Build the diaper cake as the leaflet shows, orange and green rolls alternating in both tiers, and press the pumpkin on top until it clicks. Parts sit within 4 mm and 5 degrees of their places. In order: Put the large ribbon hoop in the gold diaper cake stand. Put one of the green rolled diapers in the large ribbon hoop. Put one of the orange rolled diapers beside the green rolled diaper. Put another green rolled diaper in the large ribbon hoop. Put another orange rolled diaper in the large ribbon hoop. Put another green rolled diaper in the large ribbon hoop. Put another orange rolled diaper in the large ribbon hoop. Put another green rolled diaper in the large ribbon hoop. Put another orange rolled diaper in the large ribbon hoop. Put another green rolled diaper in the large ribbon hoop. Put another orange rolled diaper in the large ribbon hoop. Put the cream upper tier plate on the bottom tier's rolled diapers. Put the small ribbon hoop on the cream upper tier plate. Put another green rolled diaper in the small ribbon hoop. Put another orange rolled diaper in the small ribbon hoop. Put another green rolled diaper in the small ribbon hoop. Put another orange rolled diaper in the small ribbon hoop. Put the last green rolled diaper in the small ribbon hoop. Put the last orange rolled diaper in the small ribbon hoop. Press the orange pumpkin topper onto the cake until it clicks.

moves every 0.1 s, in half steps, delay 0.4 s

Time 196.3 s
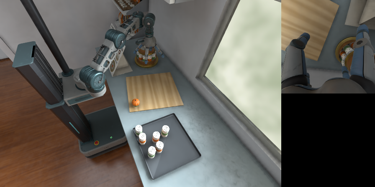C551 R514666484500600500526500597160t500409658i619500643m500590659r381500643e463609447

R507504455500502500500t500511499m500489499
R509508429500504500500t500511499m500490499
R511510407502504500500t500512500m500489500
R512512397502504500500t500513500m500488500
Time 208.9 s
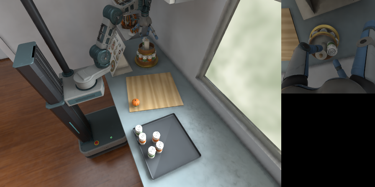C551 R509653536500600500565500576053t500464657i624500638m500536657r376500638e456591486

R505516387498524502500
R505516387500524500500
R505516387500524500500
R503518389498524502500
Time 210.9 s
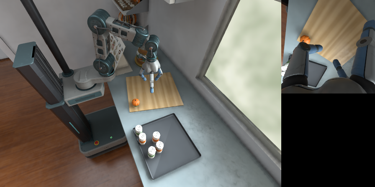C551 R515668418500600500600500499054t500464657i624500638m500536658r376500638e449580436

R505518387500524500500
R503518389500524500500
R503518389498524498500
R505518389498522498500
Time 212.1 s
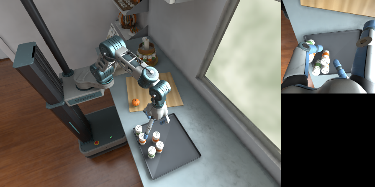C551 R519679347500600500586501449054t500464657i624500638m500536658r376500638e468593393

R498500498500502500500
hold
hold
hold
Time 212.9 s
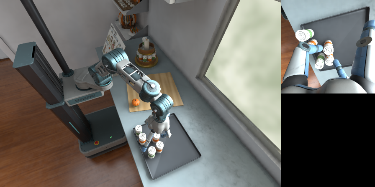C551 R520682333500600500580500440054t500464657i624500638m500536658r376500638e471600383

R500540502t500511500m500488500
R500526500t500501500m500497499
R500512500t500501500i499500501m500497499r502500502
Rt500502499i499500500m500497499r501500501
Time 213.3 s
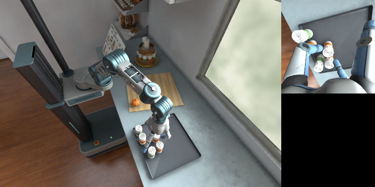C551 R520687333500600500580501440053t500464657i624500638m500536658r376500638e471601383

Ri499500501r502500502
Ri497500502r503500503
Ri496500503r504500503
R500492500i496500503m500497499
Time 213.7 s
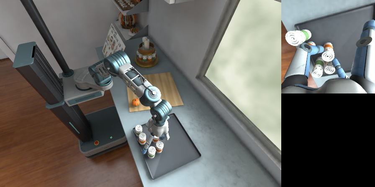C551 R520692333500600500580500440042t500469657i623500639m500530657r377500639e472603382

R500478500t500501500
R500452500i499500501r501500501
R500422500
R500402500
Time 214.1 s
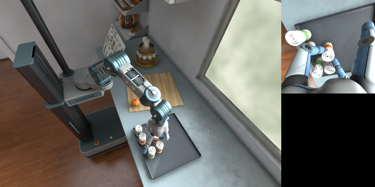C551 R520692333500600500580500440039t500471657i619500642m500529657r381500642e472603382

R498392502500500500500
R500404514
R503426535500502500500
R504454563500506500500
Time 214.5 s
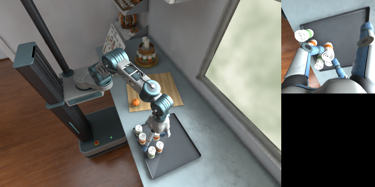C551 R520680333500600500580500440039t500470657i618500643m500529657r382500643e471600383

R504476592502508500500
R505488608502508502500
R507492612500508502500
R506494614500508500500
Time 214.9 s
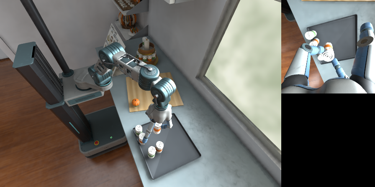C551 R520662338501600499580499439039t500470657i618500643m500528657r382500643e468595387

R504494614502508500500
R504492614502510500500
R507492612502510500500
R506492614502508502500
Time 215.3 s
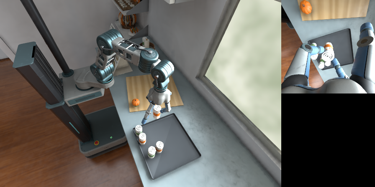C551 R521659360500600499576499435039t500470657i618500643m500528657r382500643e464588403

R505492612500508502500
R505494612500508500500
R504494614502508500500
R507492612502508500500
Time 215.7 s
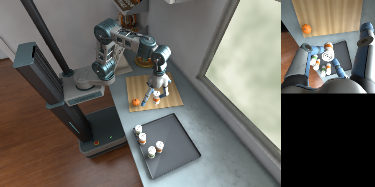C551 R522657388500600500570500429039t500470657i618500643m500528657r382500643e459583421

R507492612502508500500
R507492612500510500500
R505494612500510500500
R505494612502508500500
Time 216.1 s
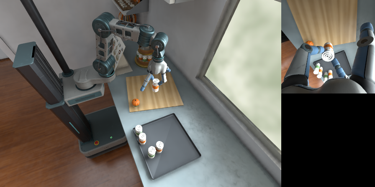C551 R523656412500600500566500425039t500470657i618500643m500528657r382500643e455581434

R505492612502508500500
R507492612502508500500
R507494612500508500500
R507494612500508500500
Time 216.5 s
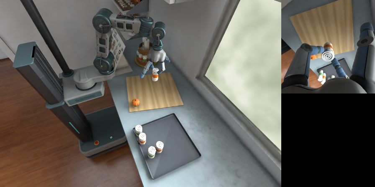C551 R524655436500600500560500420039t500470657i618500643m500528657r382500643e452581444

R507492612500508500500
R507492612502508500500
R505494612502508500500
R505494612500508498500
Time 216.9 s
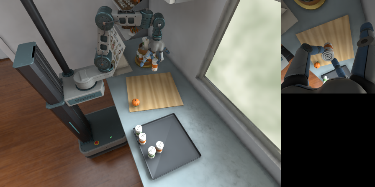C551 R525653456500600499556500417039t500470657i618500643m500528657r382500643e453582451

R505494612500508498500
R506494614502508500500
R507494612502510500500
R507494610500510498500
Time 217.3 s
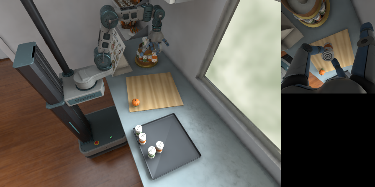C551 R526652483500600499549500413039t500470657i618500643m500528657r382500643e457584463

R505492612500508498500
R505494610500508500500
R508494604500508500500
R507494586500506498500
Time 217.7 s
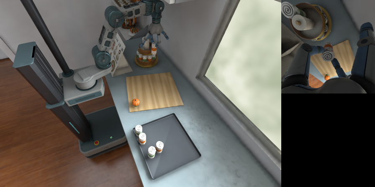C551 R527650504500600500544500410039t500470657i618500643m500528657r382500643e461588472

R504498563502504498500
R503498535
hold
R502500500
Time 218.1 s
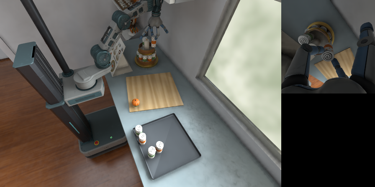C551 R527649527500600499538499408039t500470657i618500643m500528657r382500643e469599486

hold
hold
hold
hold
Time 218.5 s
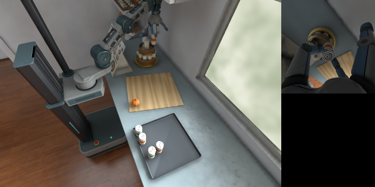C551 R528649534500600500537500407039t500470657i618500643m500528657r382500643e474609493

R491500507
R479502517
R465502529
R460506536
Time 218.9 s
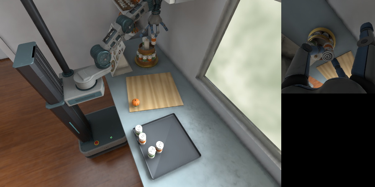C551 R528649534500600500537500407039t500470657i618500643m500528657r382500643e474609493

R470518526
R486530512
R498544502
R500552502e495490491
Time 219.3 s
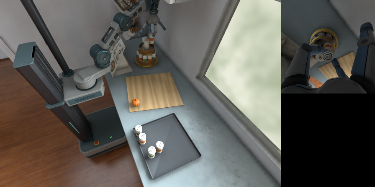C551 R521650539500600500537500407039t500470657i618500643m500528657r382500643e468605494

R498542502500500500500e499492492
R500526498e501494494
R500512498t500501500m500499500e501496496
Rt500499500m500501500
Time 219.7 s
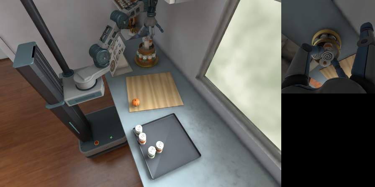C551 R520657540500600500537500407039t500470657i618500643m500528657r382500643e465602494

Rt500497500m500503500
hold
Rm500502500
Ri503500498r497500497
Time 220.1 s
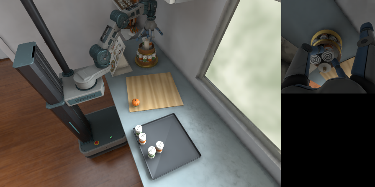C551 R519662541500600500537500407039t500470657i618500643m500529657r382500643e465601493

Ri504500497m500501500r496500496
Ri504500496r495500496
Ri503500497
hold
Rr499500499
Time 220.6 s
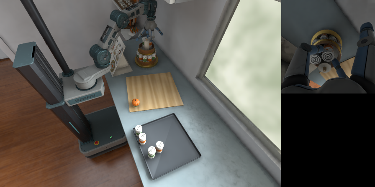C551 R519662541500600500537500407045t500467657i619500642m500531657r381500643e465601493

R500492500
R500478500
R500462490500498500500t500496500m500504500
R496452471500494500500
